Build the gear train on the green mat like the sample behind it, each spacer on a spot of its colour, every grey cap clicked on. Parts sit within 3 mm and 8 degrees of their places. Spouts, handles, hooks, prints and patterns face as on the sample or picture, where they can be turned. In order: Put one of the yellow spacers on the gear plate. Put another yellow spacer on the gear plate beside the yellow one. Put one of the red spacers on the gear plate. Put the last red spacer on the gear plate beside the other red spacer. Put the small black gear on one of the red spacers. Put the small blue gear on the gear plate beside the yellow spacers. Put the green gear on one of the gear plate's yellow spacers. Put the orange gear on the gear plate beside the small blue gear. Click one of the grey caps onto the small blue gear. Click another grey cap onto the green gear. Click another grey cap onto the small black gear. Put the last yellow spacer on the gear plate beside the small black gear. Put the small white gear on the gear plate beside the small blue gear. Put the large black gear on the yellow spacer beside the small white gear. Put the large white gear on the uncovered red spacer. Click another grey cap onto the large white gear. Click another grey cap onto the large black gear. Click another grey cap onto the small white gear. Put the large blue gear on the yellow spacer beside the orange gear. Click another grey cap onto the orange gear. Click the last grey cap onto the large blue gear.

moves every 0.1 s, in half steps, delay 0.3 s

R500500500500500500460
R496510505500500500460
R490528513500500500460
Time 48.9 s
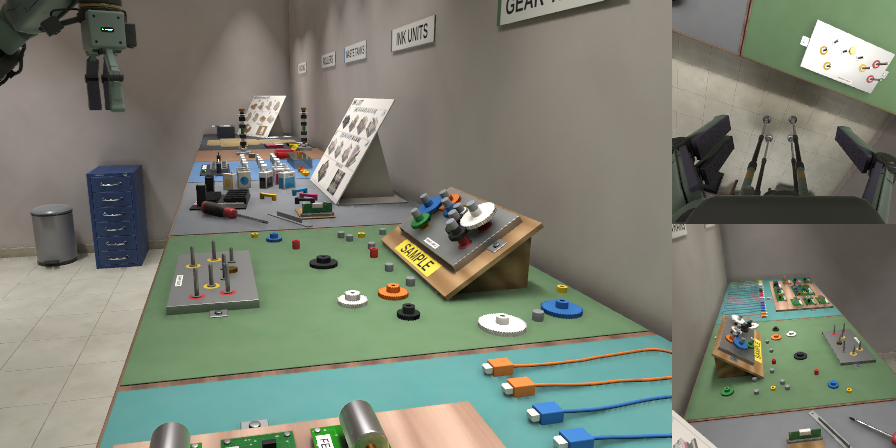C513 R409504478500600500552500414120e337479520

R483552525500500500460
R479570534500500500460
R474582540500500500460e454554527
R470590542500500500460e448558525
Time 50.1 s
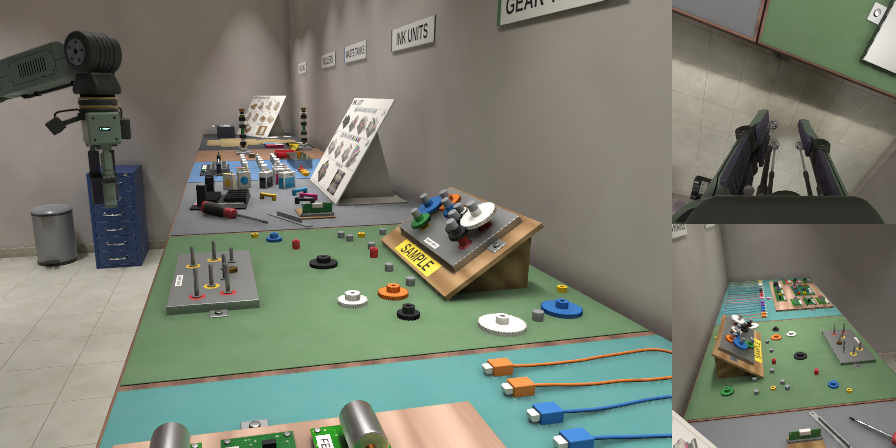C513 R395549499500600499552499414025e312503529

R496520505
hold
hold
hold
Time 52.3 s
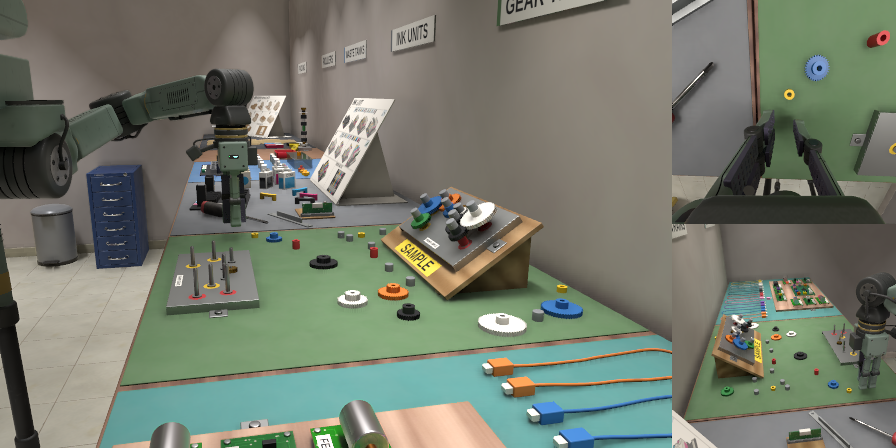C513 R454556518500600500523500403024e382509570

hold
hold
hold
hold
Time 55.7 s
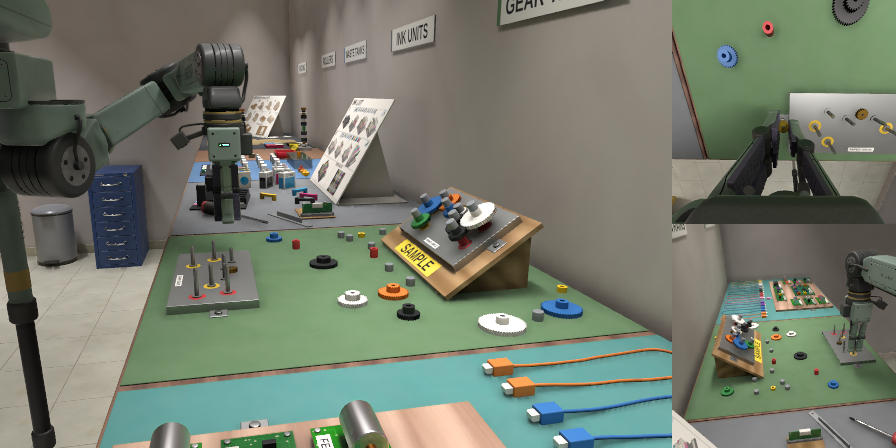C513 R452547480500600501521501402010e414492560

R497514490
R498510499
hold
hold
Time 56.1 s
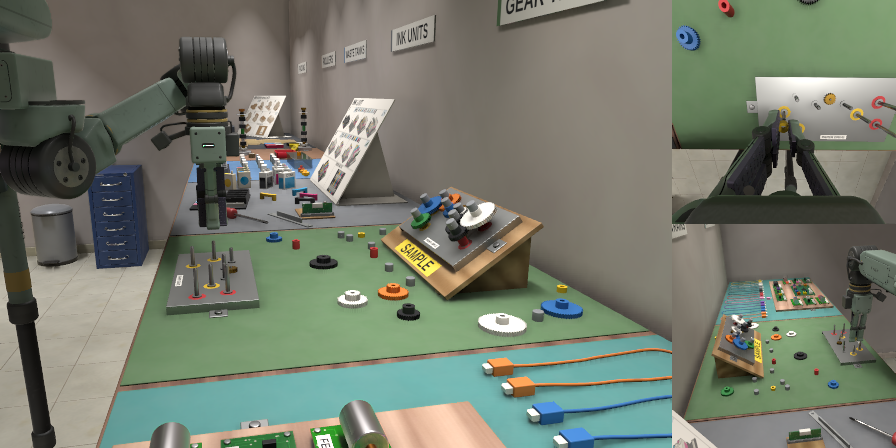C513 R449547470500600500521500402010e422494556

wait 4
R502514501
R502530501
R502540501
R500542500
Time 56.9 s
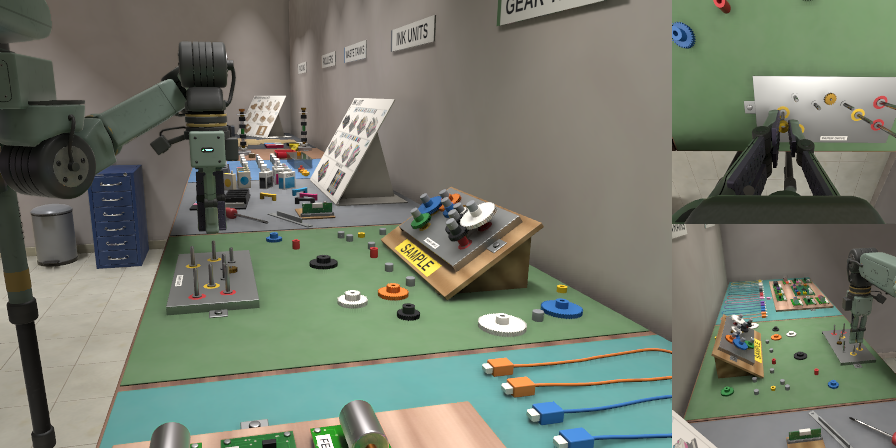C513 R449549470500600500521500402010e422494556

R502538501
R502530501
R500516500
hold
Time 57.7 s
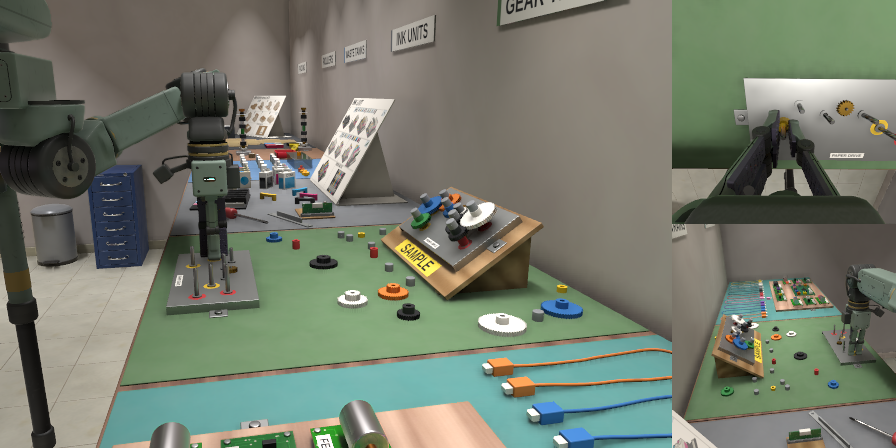C513 R449560470500600500521500402010e423498557

hold
hold
hold
R502476501
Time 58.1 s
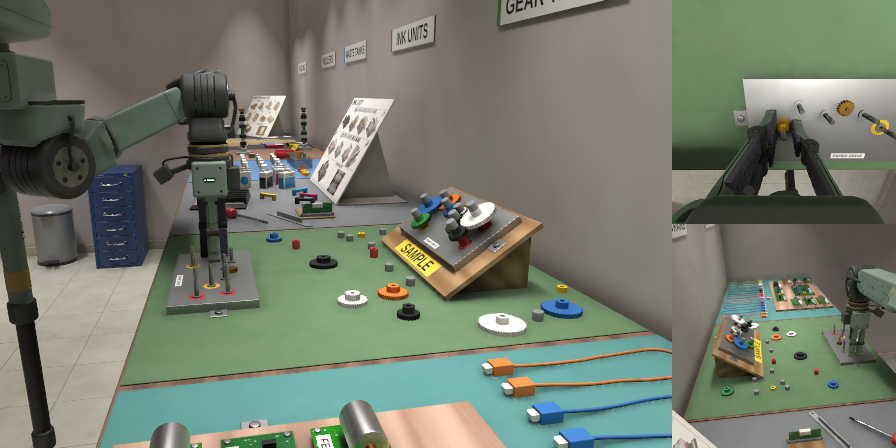C513 R449560470500600500520500402018e424499557

R505452504500498500505
R522438517
R544442534
R569466551
R584494562
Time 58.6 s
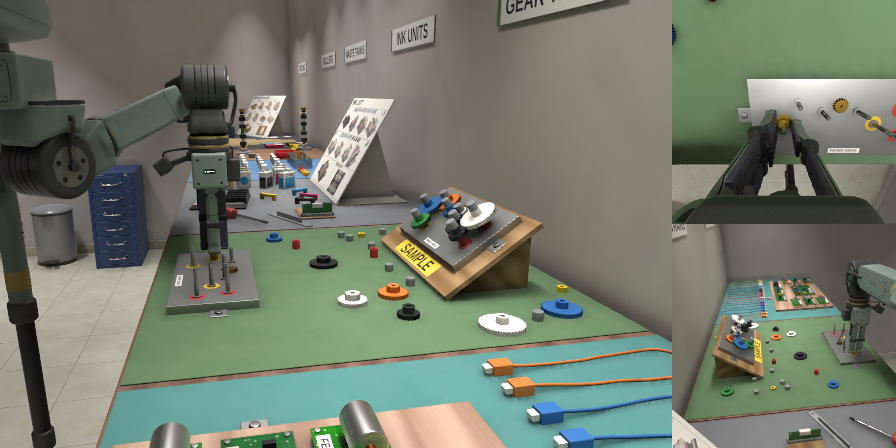C513 R451552472500600500521500402023e422496557

R590508570e494520511
R592510571
R592510571
R595510571501502498500
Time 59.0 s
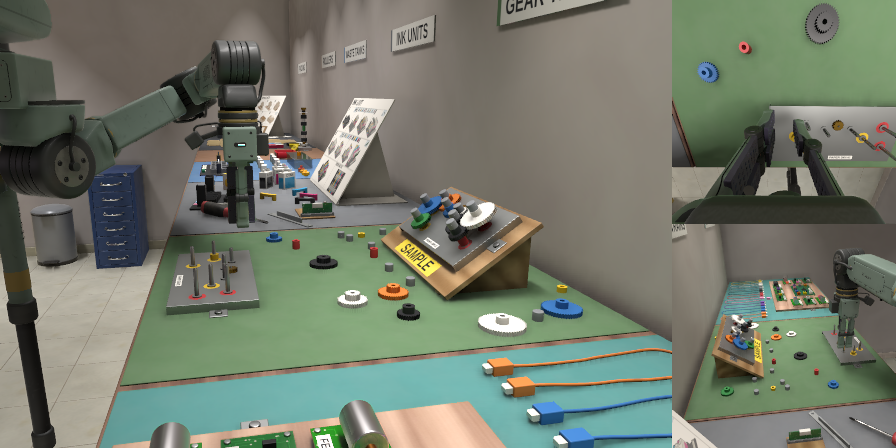C513 R465548482500600499521499402023e420500560

R595512571
R591510568
R592510571
R591512568
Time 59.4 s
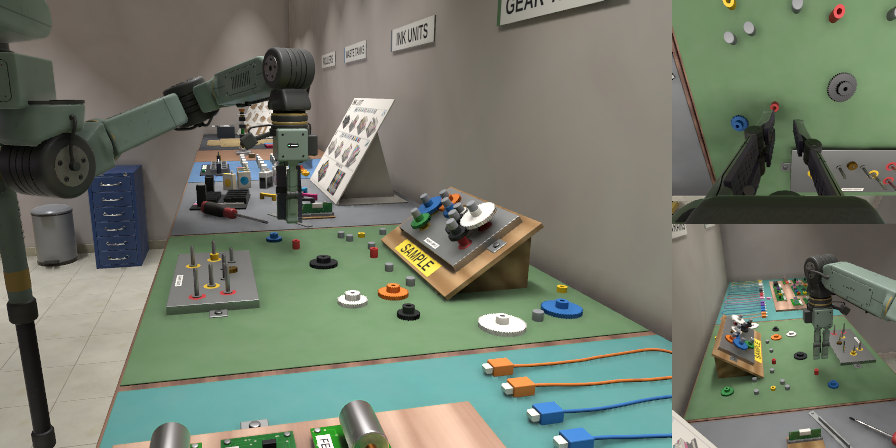C513 R484550496499600499520499402023e422504560

R587516564
R579518558
R552522538
R527524518
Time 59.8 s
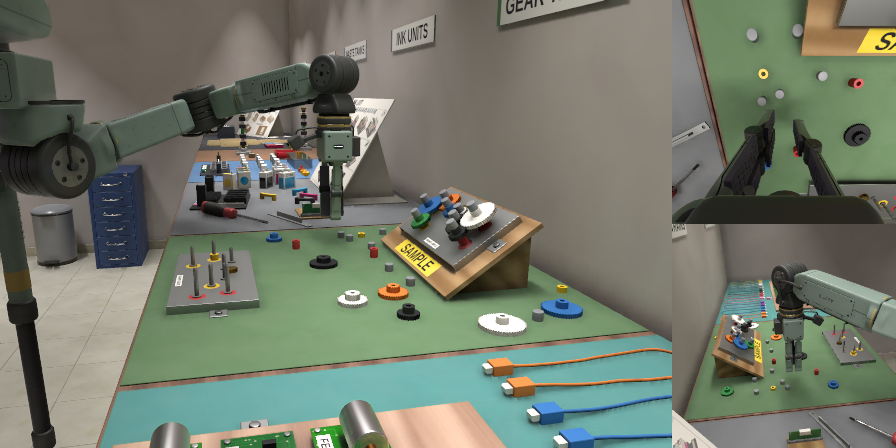C513 R506552512499600499520499402023e429507556

R509518505
hold
hold
hold
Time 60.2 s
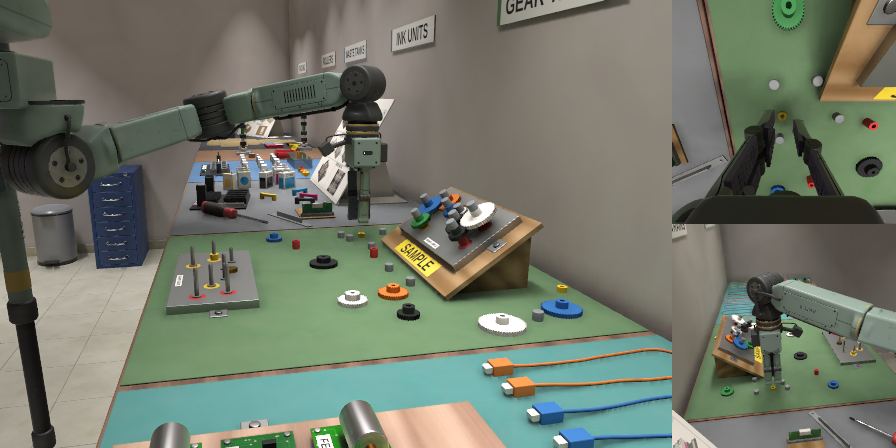C513 R513556517499600499520499402023e432509555

hold
R500516500
R497530500500500500495
R497534500
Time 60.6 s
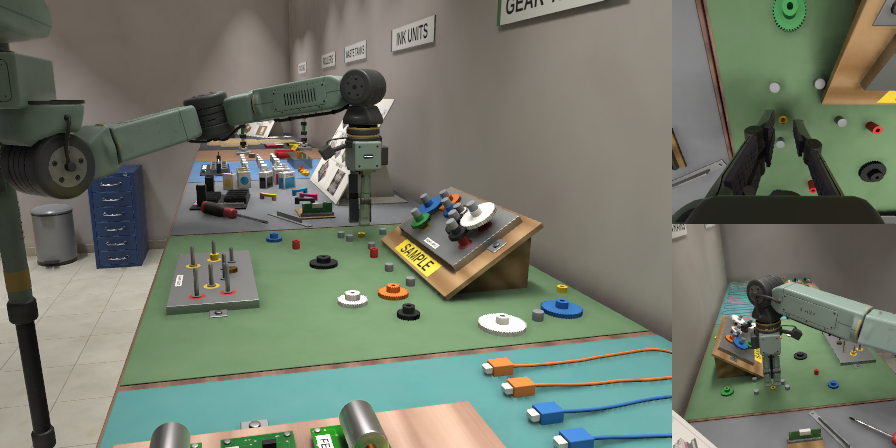C513 R513556517500600500520500402023e432509555

R498524499
R500512500
R500504500
hold
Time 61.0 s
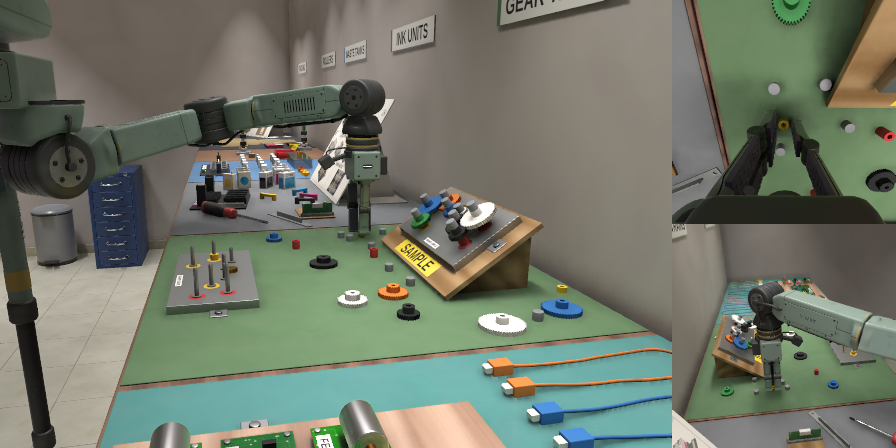C513 R512562517500600500520500402018e431512556

R501500498500500500481
hold
R500500500
hold
hold
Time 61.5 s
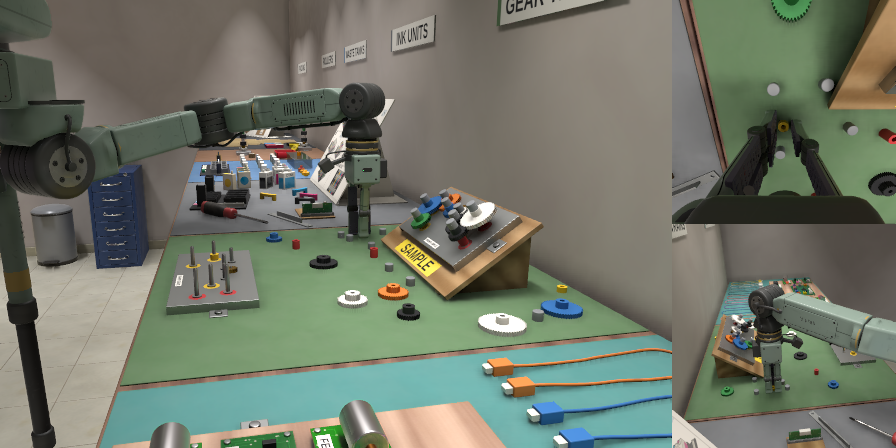C513 R513563517500600500520500402017e431512556

hold
hold
hold
R497478498
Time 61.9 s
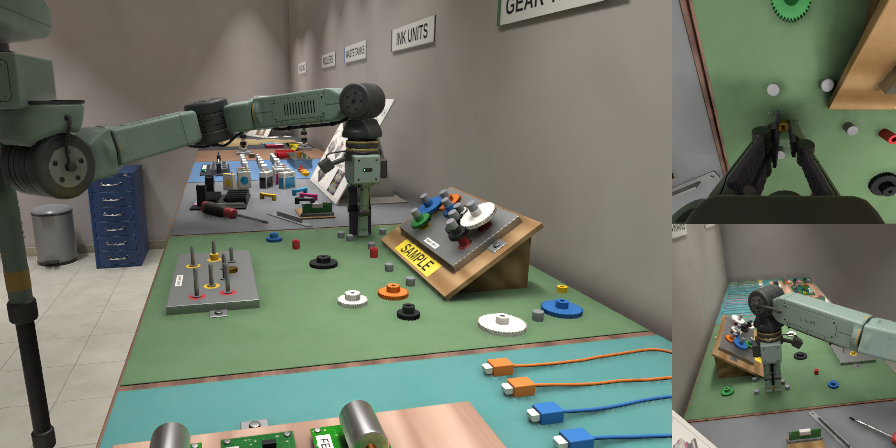C513 R512563517500600500520500402011e431512556

R487458490
R462452468
R433464446
R417474434
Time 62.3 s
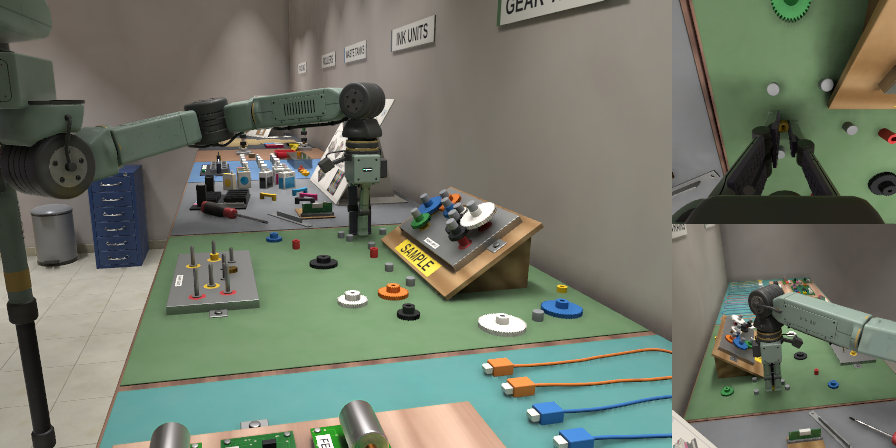C513 R512559517500600500520500402010e431510556

R413482430
R412486427
R412486427
R412484427
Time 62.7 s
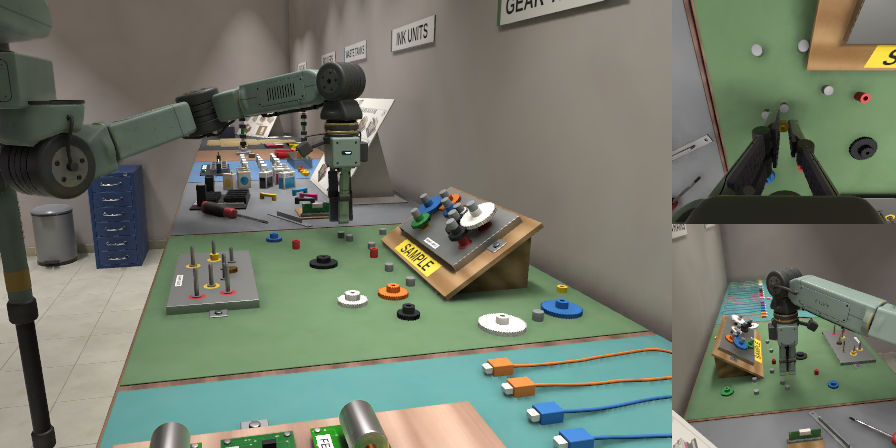C513 R498553506501600500520500402010e425506559

R411484429
R413484430
R412484427e497468490
R414486428
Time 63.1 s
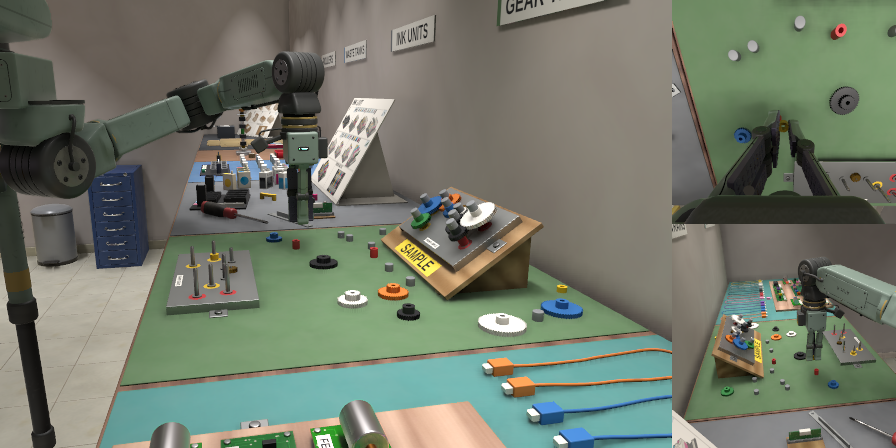C513 R480550491501600500520500402010e422502559

R414486428
R414486428
R417488431
R427500441e527482475
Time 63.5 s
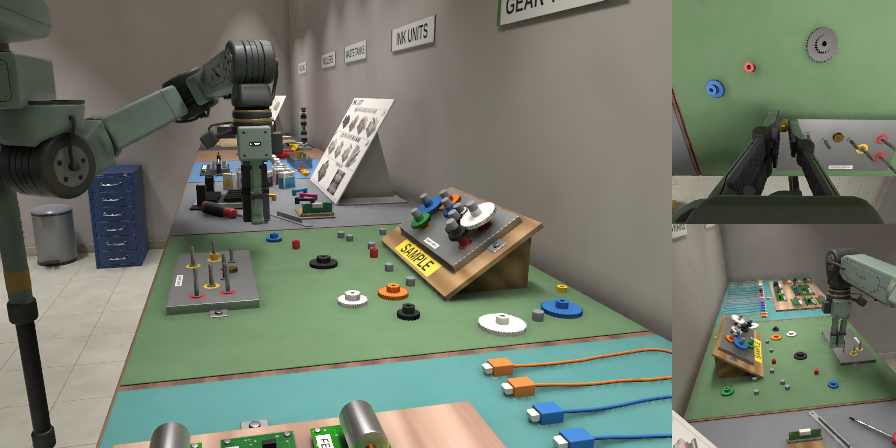C513 R459546475501600500520500402010e422495557

R444512454e539512479
R471518475e533526490
R490518490
hold
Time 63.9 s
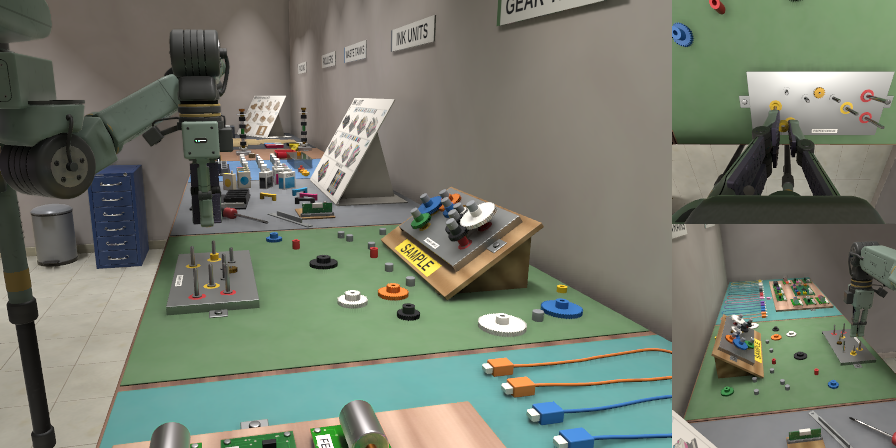C513 R445545464501600501520500402010e428492551

hold
hold
hold
hold
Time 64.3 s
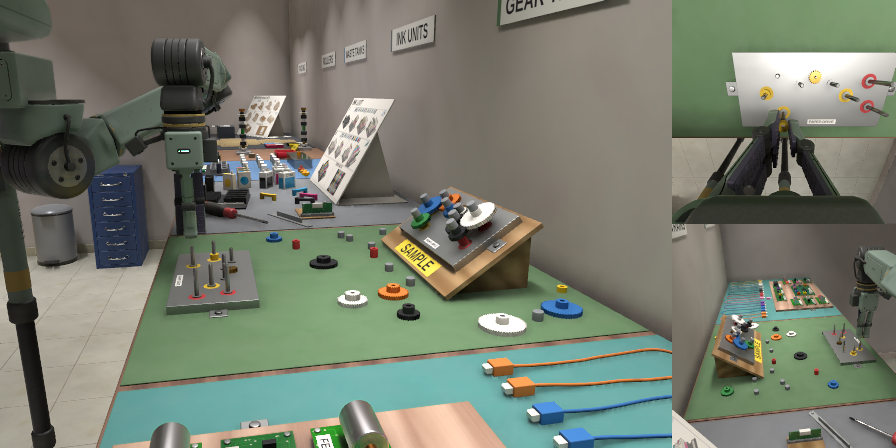C513 R443548462500600500520500402010e430494551

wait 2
R500516500
R500530500
R500542500
R500542500
R500538500
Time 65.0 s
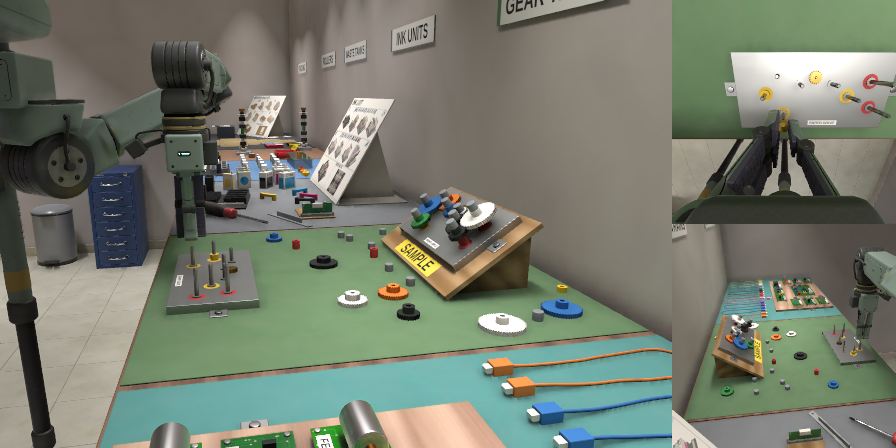C513 R443551462500600500520500402010e430496551

R500530500
R500518500
hold
R500502500
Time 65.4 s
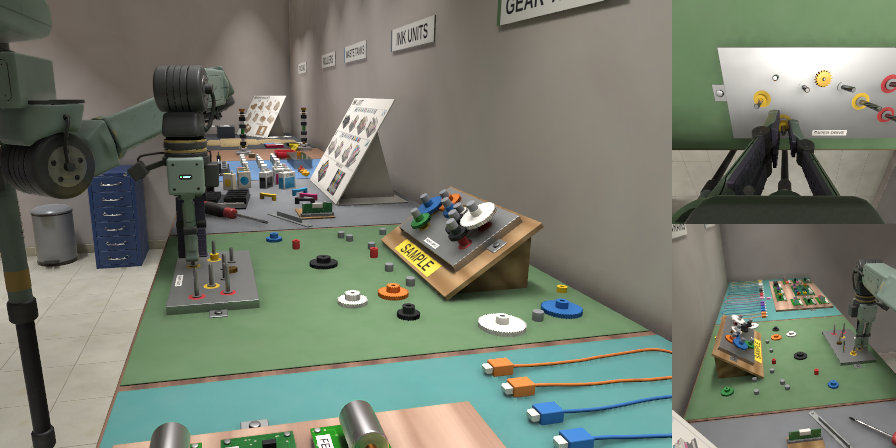C513 R443559462500600500520500402010e432499551

hold
R500502500500500500510
R500502500500500500508
hold
hold
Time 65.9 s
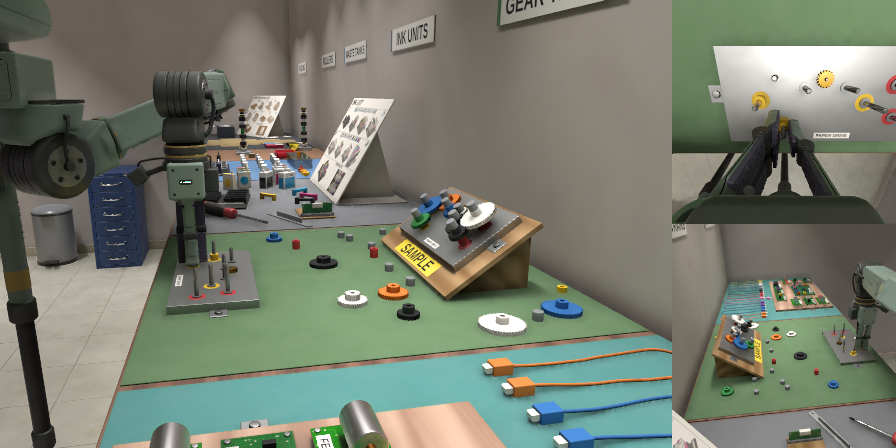C513 R443559462500600500520500402011e432499552

hold
hold
R500478500
R503454502500500500505
R519438517
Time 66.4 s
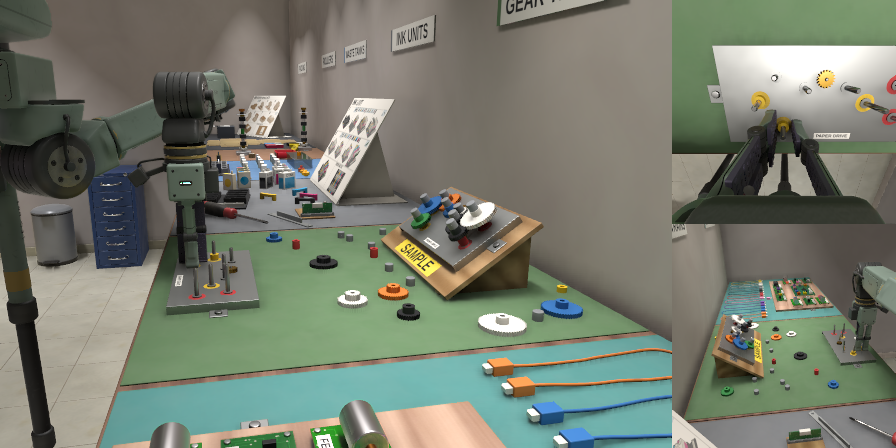C513 R443559462500600500520500402018e432499552

R537440537
R560464556
R573492569
R583508576
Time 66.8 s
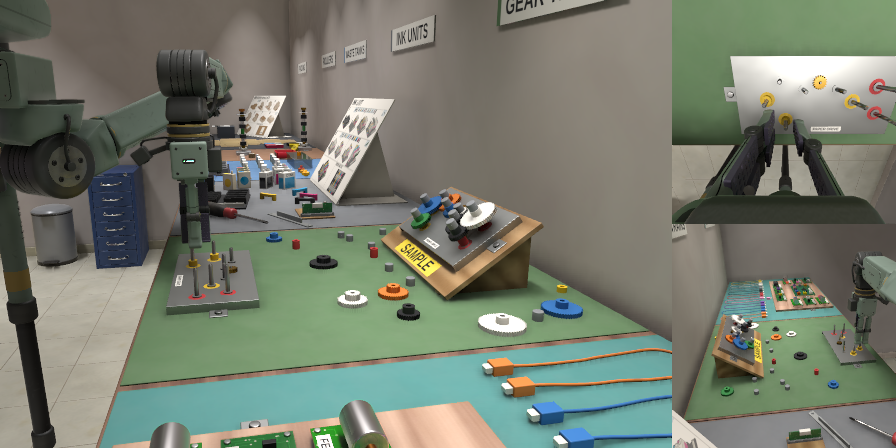C513 R448547466500600500520500402023e428497553

R583512576
R583510576e477514517
R581512578e471486511
R575514573e478482506
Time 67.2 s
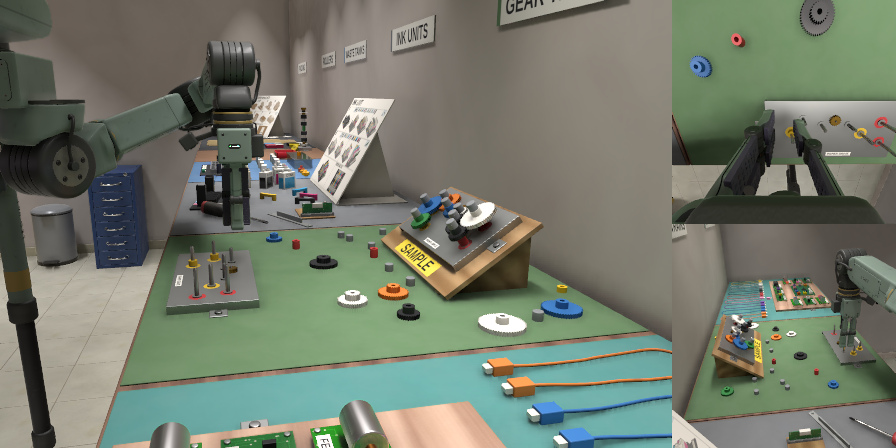C513 R463548480499600499520499402023e423504559

R568520563
R547524544501498498500
R523524523
R506516505
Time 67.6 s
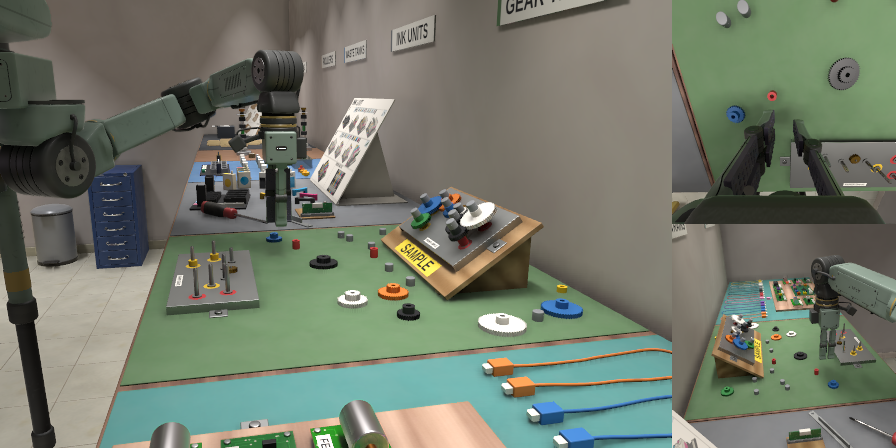C513 R478551494499600499520499402023e419504561

hold
hold
hold
hold
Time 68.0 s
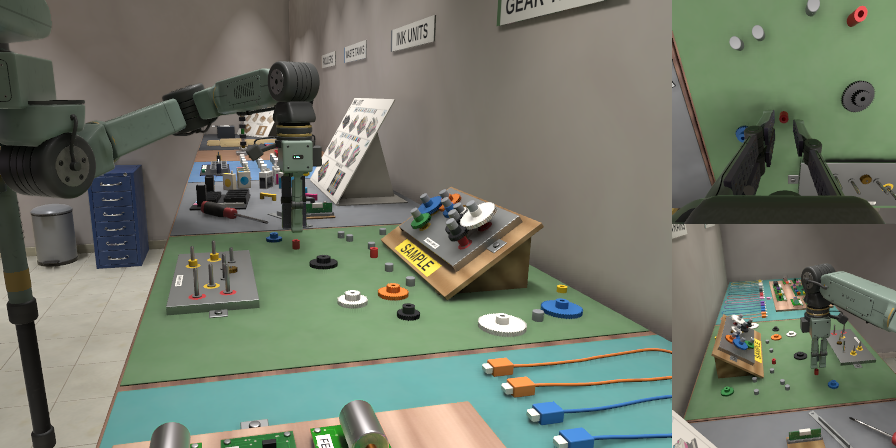C513 R481555497499600499521500402023e419506562

R500518500
R500534500500500500495
R500536500
R500524500
R498514499
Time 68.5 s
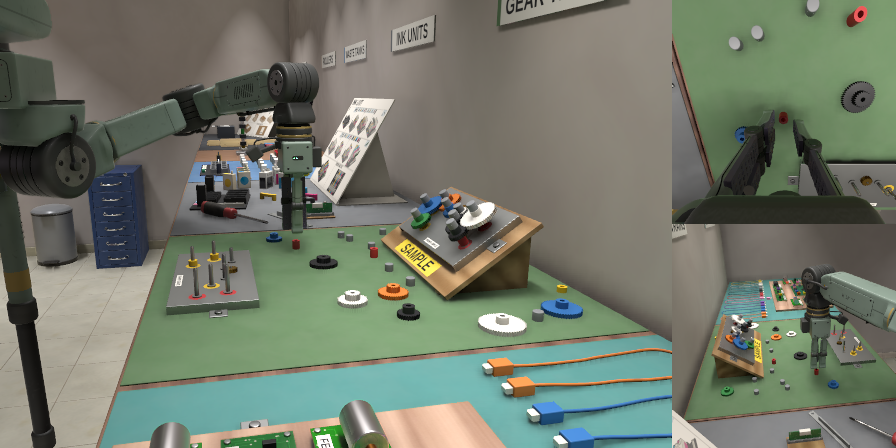C513 R481557497500600500521500402023e419507562

hold
hold
R500500500500500500481
hold
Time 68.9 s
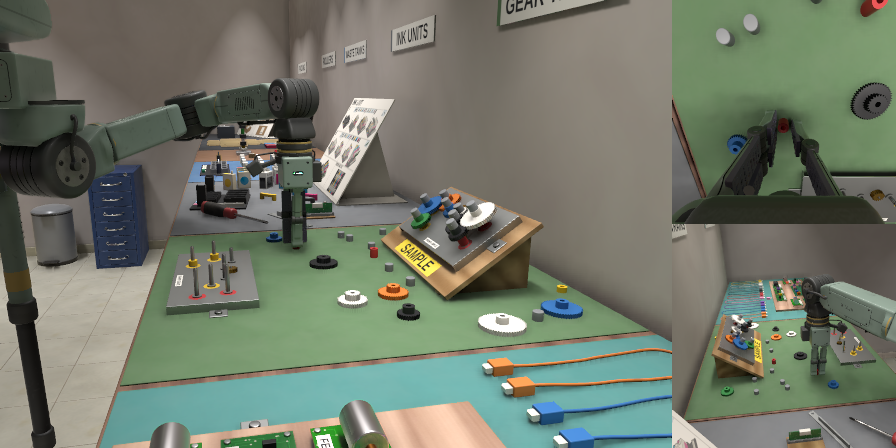C513 R481562497500600500521500402018e419509562

hold
hold
hold
hold
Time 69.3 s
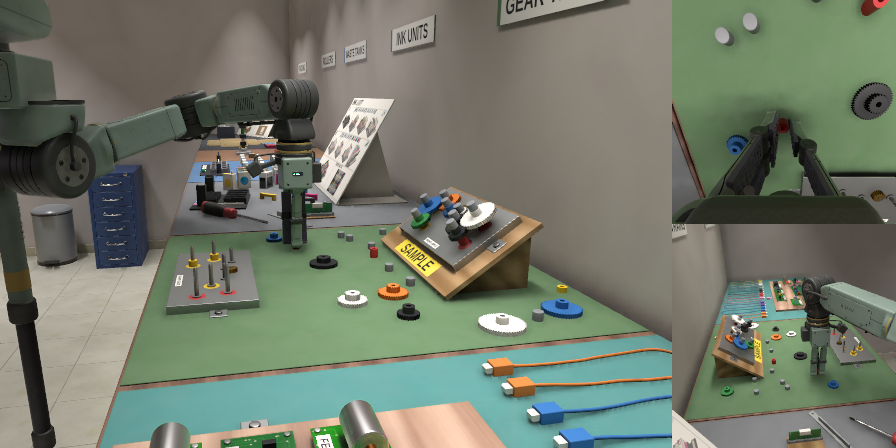C513 R481562497500600500521500402011e419509562

hold
hold
R496492479
R489484456
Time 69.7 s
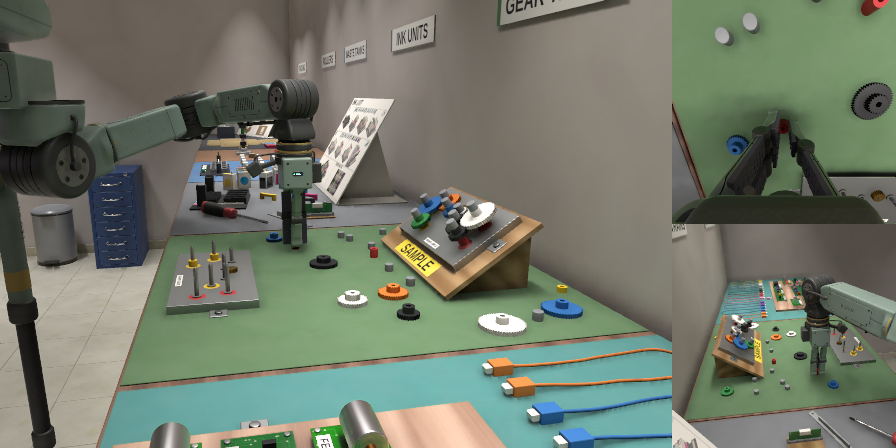C513 R481562497500600500521500402010e419509562

R479476426
R474470406
R471466397
R473466398
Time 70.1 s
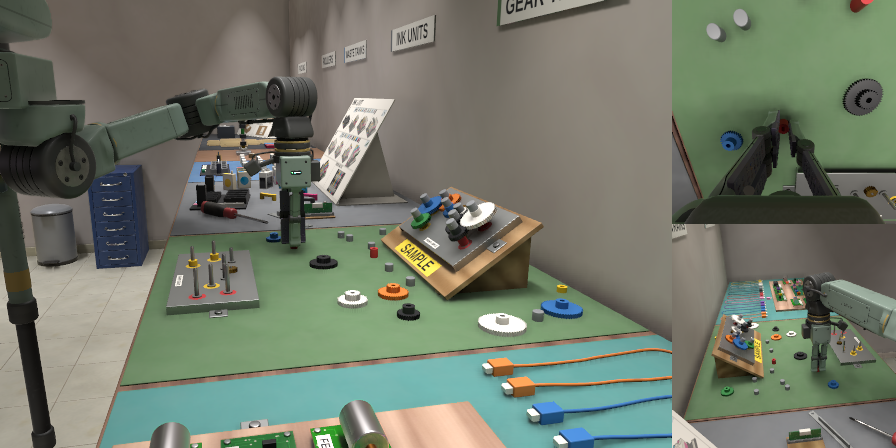C513 R479559489500600500521500402010e423506560

R473466398
R471466397
R471466397
R471468400
